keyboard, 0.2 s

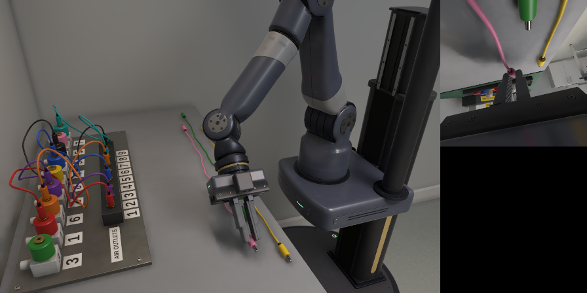R 58 461 497, 24 66 -71, 94 4 35, 11. Base. Camera 498, 0 48 88, 100 0 0

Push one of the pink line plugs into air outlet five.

> a18 r36 w15 i3 q7 j8 x11
